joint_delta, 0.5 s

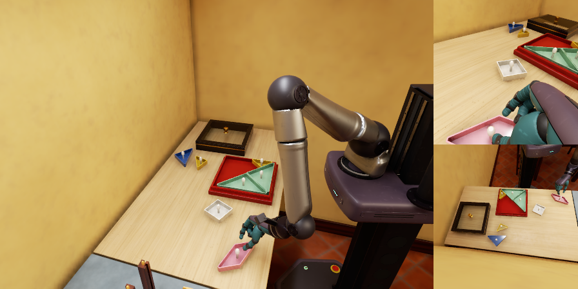R joints -19 59 26 120 79 -68 35, 438 147 79, 50 14 -85, 26 -97 0, 17, tips 15 24 125, 15 69 126, 7 43 74, -10 40 66, -21 39 60. Torso joints 756. Base. Camera 479 767 834, 6 -85 -52, -100 -6 -2

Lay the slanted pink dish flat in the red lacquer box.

R498566481442466504504489t500508500i501491500m500500500r500500499l500500500 B500500500
